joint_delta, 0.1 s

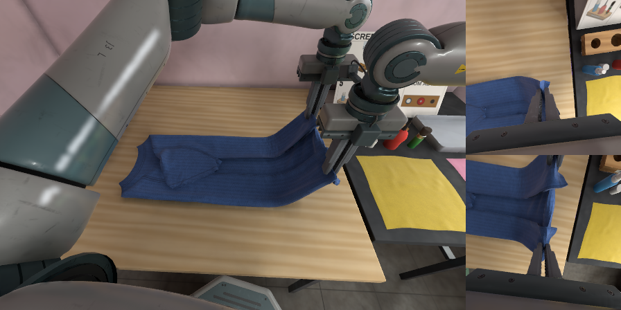R joints 109 35 -97 127 -76 86 -102, 457 -133 149, 0 -3 -100, 21 -98 3, 8. L joints 109 1 -107 72 114 -79 78, 650 -85 149, 0 -3 -100, 21 -98 3, 8. Torso joints 607. Base. Head 15 50. Camera 130 18 528, 62 17 -77, 26 -97 0

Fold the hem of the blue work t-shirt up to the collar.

R532454522478545515524498 L527544514542511488500498 B500500500
